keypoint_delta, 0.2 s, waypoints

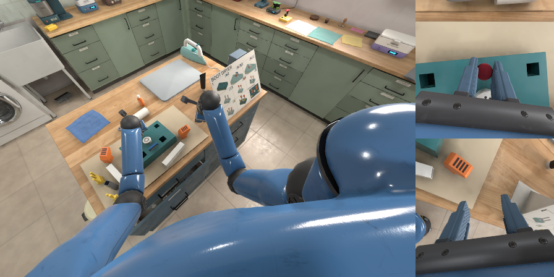R -44 604 513, -23 87 44, 15 -42 90, 52. L -380 718 492, -27 86 42, 84 0 54, 25. Base. Camera 1710, 0 85 53, 100 0 0

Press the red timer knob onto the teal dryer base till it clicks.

R500500500 L500504500479501485521501512 B500500500
